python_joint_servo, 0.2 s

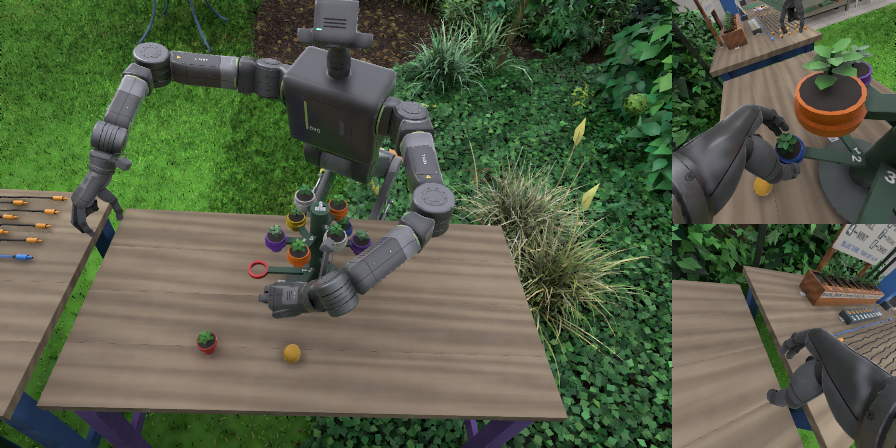R joints 115 61 -110 87 -105 50 -123, 632 -380 144, 7 20 -98, 94 -33 0, 60, tips 15 9 125, 24 84 126, 7 84 126, -10 41 66, -22 39 59. L joints 100 31 -95 54 135 -73 -41, 599 141 131, -37 -17 -91, -43 90 0, 54, tips 15 -12 125, 24 -82 125, 6 -81 125, -10 -42 58, -22 -41 52. Torso joints 176. Base. Camera 1063 421 998, -63 -24 -74, -43 90 7
right.servo_j([2.005, 1.070, -1.922, 1.519, -1.833, 0.877, -2.147])
right.gripper.move(0.060)
right.move_thumb(0.015, 0.009, 0.125)
right.move_index(0.024, 0.084, 0.126)
right.move_middle(0.007, 0.084, 0.126)
right.move_ring(-0.010, 0.041, 0.066)
right.move_little(-0.022, 0.039, 0.059)
left.servo_j([1.744, 0.546, -1.655, 0.950, 2.353, -1.281, -0.720])
left.gripper.move(0.054)
left.move_thumb(0.015, -0.012, 0.125)
left.move_index(0.024, -0.082, 0.125)
left.move_middle(0.006, -0.081, 0.125)
left.move_ring(-0.010, -0.042, 0.058)
left.move_little(-0.022, -0.041, 0.052)
torso.move(0.176)
base.move(0.000, 0.000, 0.000)

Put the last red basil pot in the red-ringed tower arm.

right.gripper.move(0.061)
right.move_index(0.024, 0.085, 0.126)
right.move_ring(-0.010, 0.040, 0.065)
right.move_little(-0.021, 0.039, 0.059)
left.gripper.move(0.059)
left.move_thumb(0.015, -0.009, 0.124)
left.move_index(0.024, -0.084, 0.125)
left.move_middle(0.006, -0.084, 0.125)
left.move_ring(-0.010, -0.040, 0.062)
left.move_little(-0.021, -0.040, 0.057)
